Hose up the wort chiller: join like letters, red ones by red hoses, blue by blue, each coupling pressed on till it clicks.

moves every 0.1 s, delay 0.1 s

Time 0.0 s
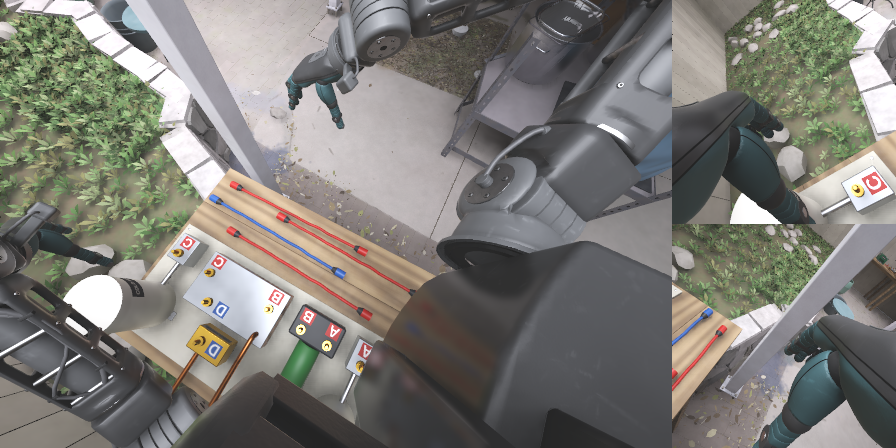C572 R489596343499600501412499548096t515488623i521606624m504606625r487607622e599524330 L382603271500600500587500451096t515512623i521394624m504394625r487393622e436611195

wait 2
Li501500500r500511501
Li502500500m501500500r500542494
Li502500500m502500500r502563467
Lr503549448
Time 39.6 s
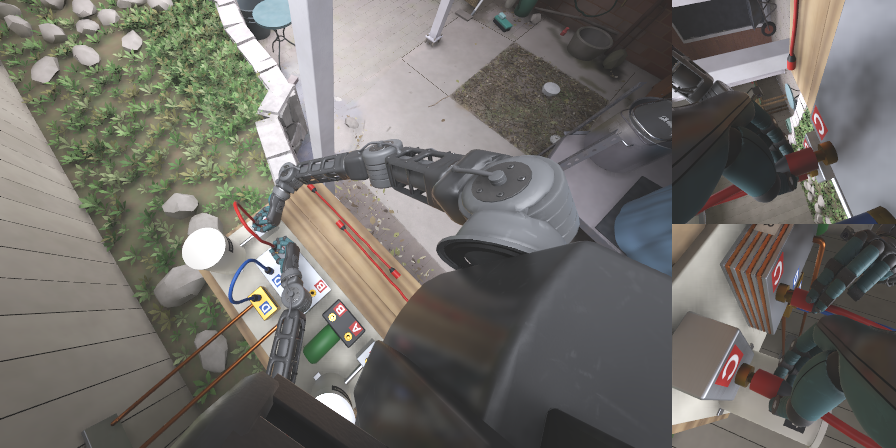C572 R426696314410538477526502403015t513531624i521564625m505559624r490543555e529623326 L447696290420542543453500412015t513469624i520438625m508441624r490457555e467642164

R506518507495501497500 L502520489501500497500t508455475i499523490m496520489
R507519507497501497500 L502523486500499498500
R507518506
R506513506
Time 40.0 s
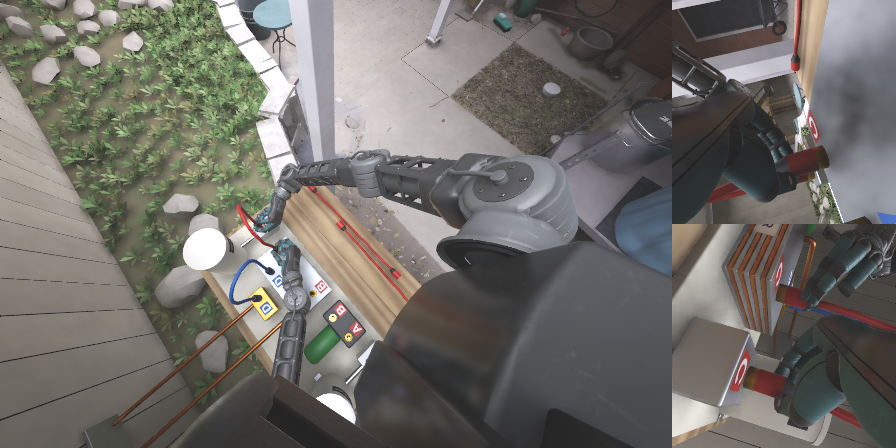C572 R427699314411537472527493404015t510536622i522567625m505565626r490543555e521623320 L448698290421541545453505412015t509469624i517438624m507439624r490457555e471643163

R505510503506502498500 L501510491495499500500
R504505499510502500500 L500506494494499501500
R503501497510502500500 L500502497494499501500
R501499496508501500500 L499498498495500501500
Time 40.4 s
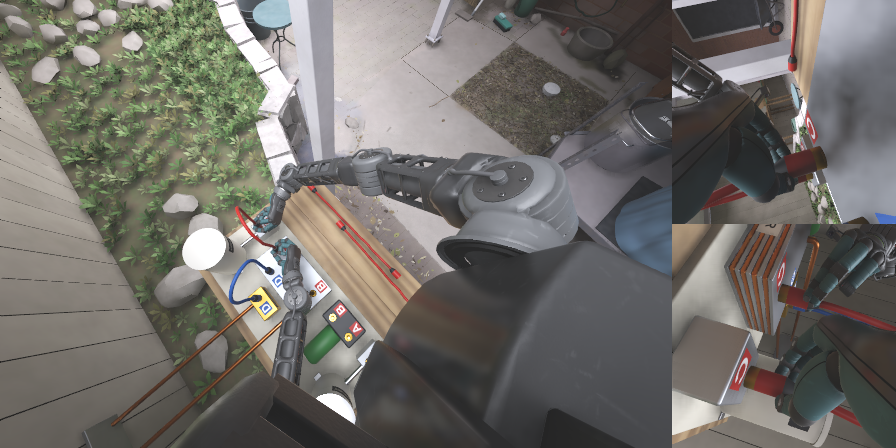C572 R426698314411538476526501404015t512535622i522567625m505563625r490543555e529623325 L447698290420542543453501412015t510469624i517438624m507440624r490457555e469642164

R501498496 L499497499496500501500
R500497496 L499496500
hold
Lt507455475
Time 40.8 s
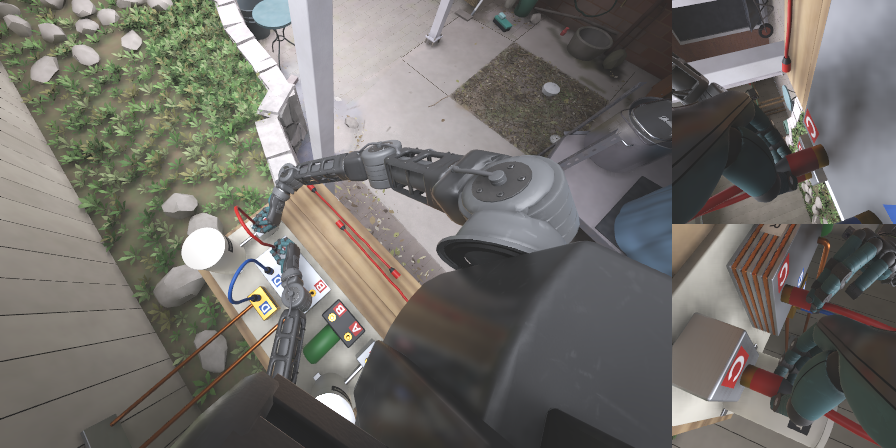C572 R426697314411539479526506404015t514533623i523565625m506561625r490543555e531622327 L447697290420543541453497412015t513470624i518438624m507441624r490457555e466641165

Rt505542476i498477491m499479489
hold
Rt503531486i498484495m499485493 Lt504466485i502518493m498514493
Rt500510497i498495499m499495498 Lt501489497i501505498m499505498
Rt499499500i499501500m499501500 Lt500501500i499499500m500499500
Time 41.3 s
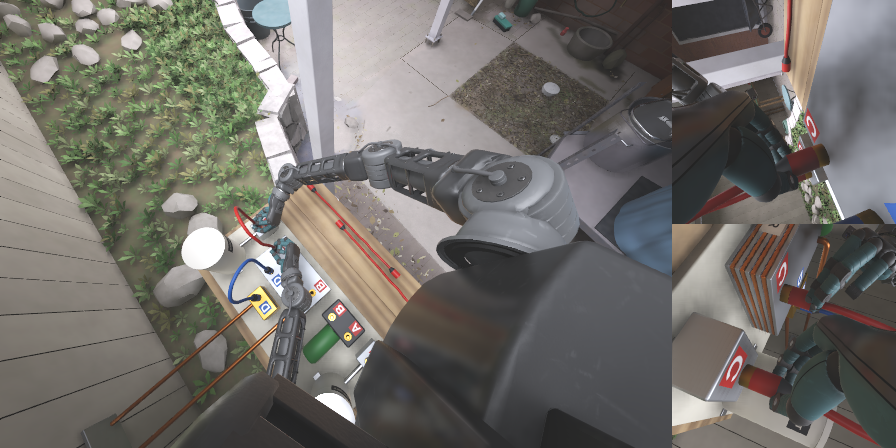C572 R426697314411539479526506404015t515533623i524565625m507561625r490543555e531622327 L447697290420543541453497412015t513470624i519438625m507441624r490457555e466641165

Rt500497500i499504500m499503500 Lt499503500i498497500m501496500
Rt500495500i499506500m499506500r500500501 Lt499506499i498495500m501494500r500500501
Rt500492500i500508500m500509500r500498505 Lt500510499i501490500m500490500r500502505
Ri501502500r500497506 Lt501506500i501495500m500492501r500503506
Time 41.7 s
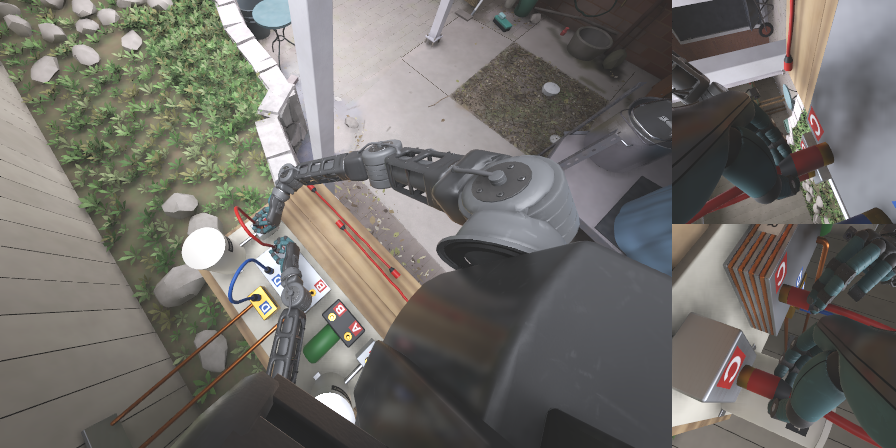C572 R426696313411539478526506404026t515527624i522570625m506566625r490543556e531622327 L447696290420543541453497412026t513475624i519433625m507436624r490457556e466641165

Rt500496500r500498507 Lt501502500i503498500r500502507
R502500501501500500500t500499500r500499505 L501500499m500498501r500501505
R508497502502498500500r500500504 L506497496500500498500t501499500i503501500r500500504
R514494504504496499500 L512494493499500496500
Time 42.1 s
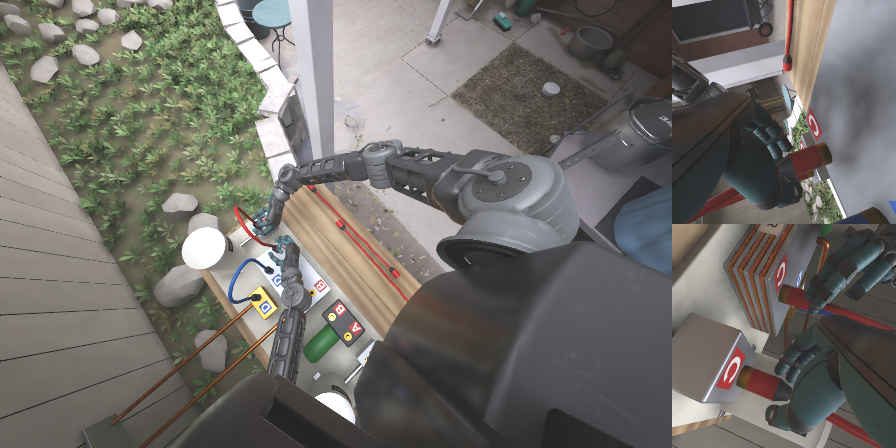C572 R427696313411539478526507404034t515522624i523571625m506571625r490540564e533622329 L447696290420543541453497412035t514479624i522429625m507429625r490460564e466641164

R514493505508492499500 L513492493498501492500i501500500
R512494505511488498500t500501500 L510492495497501488500
R509494505513487497500 L509493496497502487500t500499500
R509494506514487497500 L511494496496502487500
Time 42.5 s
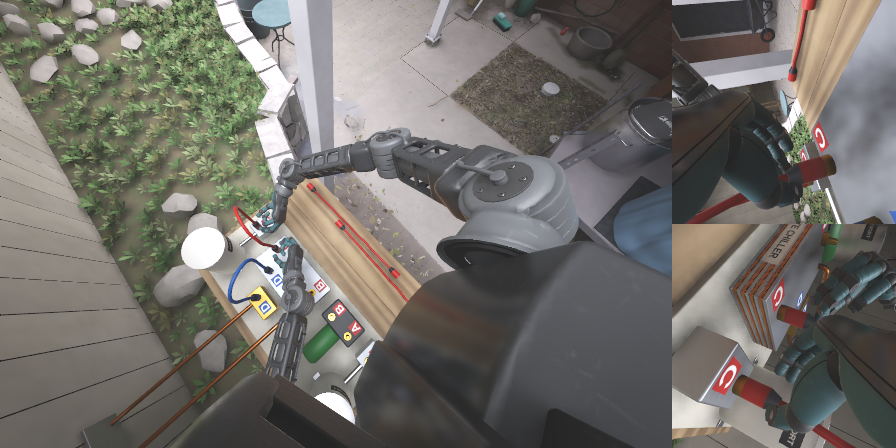C572 R433694315415545472539519410034t515522624i523571625m506571625r490540566e535616335 L453693287427555541452501412035t515478624i524429625m507429625r490460566e461639161

R511495506513487497500 L513495496496502487500
R510495505513486497500e495482511 L513495496496502488500
R508495506513486497500e494482510 L513495497496502488500
R507496507513487498500e494484508 L514496498495502488500
